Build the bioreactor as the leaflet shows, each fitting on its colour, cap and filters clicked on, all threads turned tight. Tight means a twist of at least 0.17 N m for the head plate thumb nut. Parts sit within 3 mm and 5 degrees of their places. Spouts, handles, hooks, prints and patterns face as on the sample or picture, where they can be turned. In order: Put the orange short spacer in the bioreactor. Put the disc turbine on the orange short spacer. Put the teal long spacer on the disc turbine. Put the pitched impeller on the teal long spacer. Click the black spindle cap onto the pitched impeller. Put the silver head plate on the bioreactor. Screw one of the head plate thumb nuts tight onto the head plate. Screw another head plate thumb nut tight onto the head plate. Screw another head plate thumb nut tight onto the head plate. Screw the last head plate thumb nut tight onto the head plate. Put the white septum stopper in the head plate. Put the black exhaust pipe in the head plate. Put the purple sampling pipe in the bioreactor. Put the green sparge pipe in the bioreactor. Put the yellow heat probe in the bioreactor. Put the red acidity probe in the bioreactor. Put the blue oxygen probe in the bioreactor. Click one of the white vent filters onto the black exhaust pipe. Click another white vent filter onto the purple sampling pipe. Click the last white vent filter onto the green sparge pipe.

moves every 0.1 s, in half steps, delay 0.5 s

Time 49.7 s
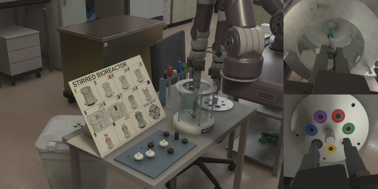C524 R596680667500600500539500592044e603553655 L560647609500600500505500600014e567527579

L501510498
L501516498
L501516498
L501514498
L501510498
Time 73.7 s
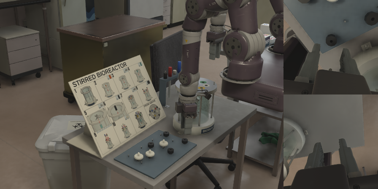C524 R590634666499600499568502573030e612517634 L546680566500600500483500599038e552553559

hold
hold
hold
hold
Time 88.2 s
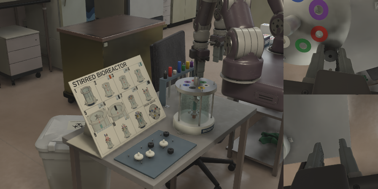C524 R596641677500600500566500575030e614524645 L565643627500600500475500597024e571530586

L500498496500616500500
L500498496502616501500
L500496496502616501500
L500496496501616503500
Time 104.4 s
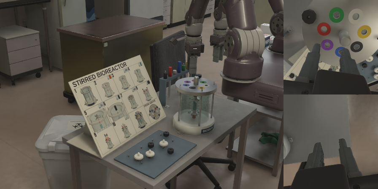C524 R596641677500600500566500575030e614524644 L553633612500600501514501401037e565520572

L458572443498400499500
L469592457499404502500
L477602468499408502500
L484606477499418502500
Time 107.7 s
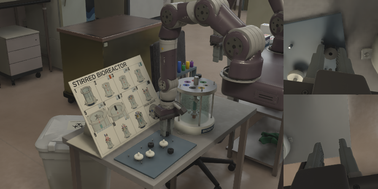C524 R596641677500600500566500575030e614524644 L527691580500600500587500549024e531564576

L500498500
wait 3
L501484498
L501466498
L503436499
L501412498
L503394499500494500500
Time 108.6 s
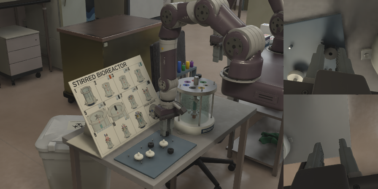C524 R596641677500600500566500575030e614524644 L527691581500600500587500549024e531564576

L504388500500484500500
L510386502499460497500
L513388506499436497500
L520390509499416497500
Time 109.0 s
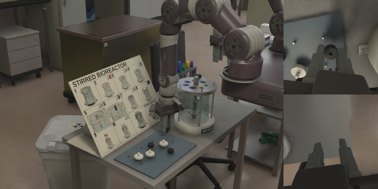C524 R596641677500600500566500575030e614524644 L527684581500600500587500549024e532558575

L525394512499406497500
L540404518499400497500
L552420526501398498500
L568450535501396498500
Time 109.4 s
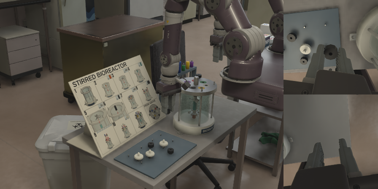C524 R596641677500600500566500575030e614524644 L528662581499600501580500560024e538536570

L580476541501396498500
L587492546501396498500
L590496548502398496500
L597498548502398496500
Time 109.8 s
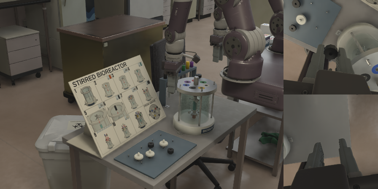C524 R596641677500600500566500575030e614524644 L533640584500600500528500596024e550519562

L598498549502402496500
L598500549501414498500
L591502546501428498500
L572512535501452498500
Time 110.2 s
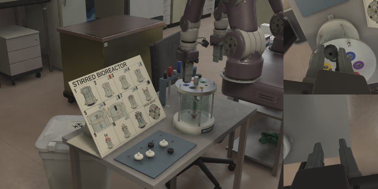C524 R596641677500600500566500575030e614524644 L548634592499600500456500590024e562514563

L549520522502472496500
L524518511
L508512501501496498500
hold
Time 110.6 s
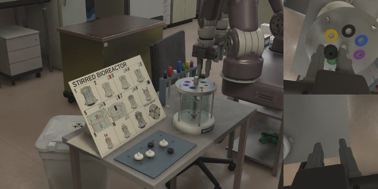C524 R596641677500600500566500575030e614524644 L568633603499600500409500542024e574515569

hold
hold
hold
L503506499
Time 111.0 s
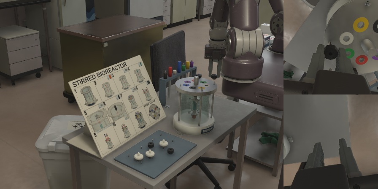C524 R596641677500600500566500575030e614524644 L578637608500600500402500519024e579519574

L503514499
L503518497
L502514496
L501508498
hold
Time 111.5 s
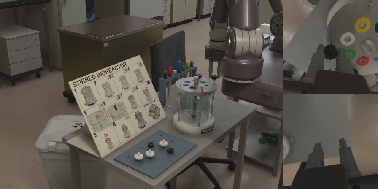C524 R596641677500600500566500575030e614524644 L579637608501600500402501518024e579519574

hold
hold
L499504497
L499508497500506500500
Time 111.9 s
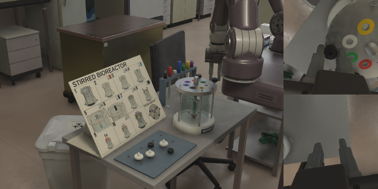C524 R596641677500600500566500575030e614524644 L579641609501600500402501518024e580521576

L499506497502546501500
L499502497502590501500
L499502497502612501500
L498502499502616501500
L498502499502616501500
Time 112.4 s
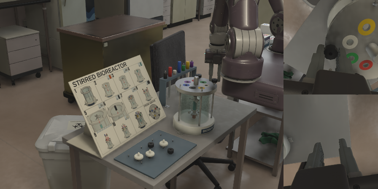C524 R596641677500600500566500575030e614524644 L579641609501600500402501519024e580522577

L498502499502618501500
L498502499502618501500
L497502501502618501500
L497500501502616501500
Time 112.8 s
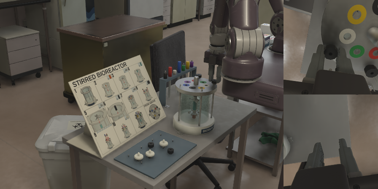C524 R596641677500600500566500575030e614524644 L579642608501600500424501565024e580523577

L497500501504616502500
L497500501504618502500
L497500501503618499500
L498500504503618499500
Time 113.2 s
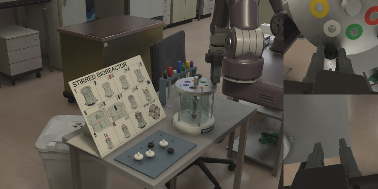C524 R596641677500600500566500575030e614524644 L580642608501600499497501600024e580523577

L498500504503618499500
L498500504503616499500
L498500504503616499500
L500500504503618499500
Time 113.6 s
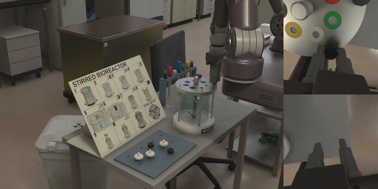C524 R596641677500600500566500575030e614524644 L579642608500600499572501569024e580523577

L501500503503618499500
L501500503503618499500
L501500503501616498500
L501500503500616500500
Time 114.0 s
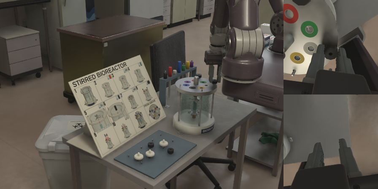C524 R596641677500600500566500575030e614524644 L579642608500600499600500493024e580523577

L502500501500618500500
L502500501500618500500
L502500501500618500500
L502500501502616501500
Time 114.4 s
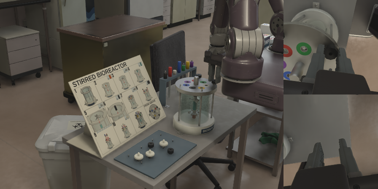C524 R596641677500600500566500575030e614524644 L579642608500600500562500421024e580523577

L503500499502616501500
L503500499502618501500
L501500498502610501500
L501500498502570501500
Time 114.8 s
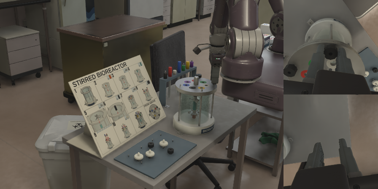C524 R596641677500600500566500575030e614524644 L579642608500600500483500401024e580523577

L501500498502528501500
hold
hold
L501502498500498500510
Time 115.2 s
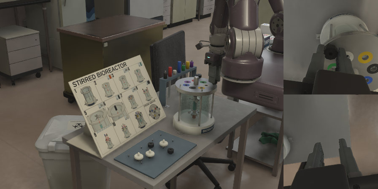C524 R596641677500600500566500575030e614524644 L579642609500600500415500447024e580523577

L501504498500492500500
L501506498500454500500
L499502497500412500500
L500498496500388500500
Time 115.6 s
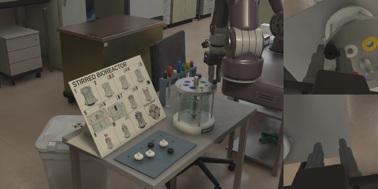C524 R596641677500600500566500575030e614524644 L579642609500600500403500476024e580523577

L500498496502384501500
L502498496500384500500
L502498496500384500500
L501498498500384500500
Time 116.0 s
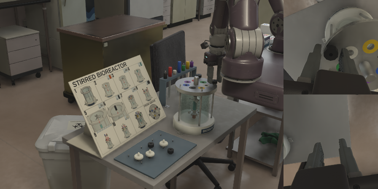C524 R596641677500600500566500575030e614524644 L579643609500600499407500463034e580524577

L499498497500384500500
L499498497501384498500
L499498497501384498500
L502500496500384500500
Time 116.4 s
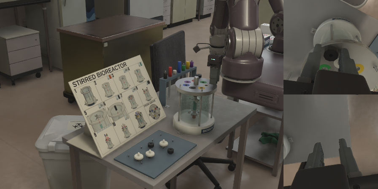C524 R596641677500600500566500575030e614524644 L579643608500600500463500407034e580524577

L501500498500384500500
L501498498500384500500
L499498497501384498500
L500498496501384498500
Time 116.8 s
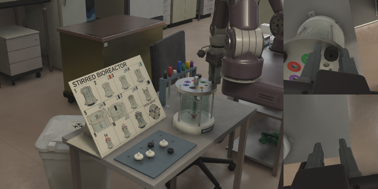C524 R596641677500600500566500575030e614524644 L579643609500600500544500410034e580524577

Re501500498 L500498496499384497500e499498508
L501498498498384499500
L501500498500384500500
L501500498500384500500
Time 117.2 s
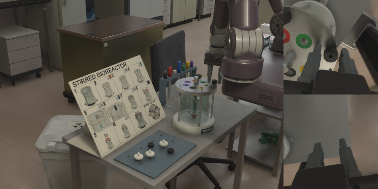C524 R596641677500600500566500575030e614524644 L579643609500600500596500473034e580524577

L502498496501384498500
L500498496501384498500
L500498496500392500500
L499498497500432500500
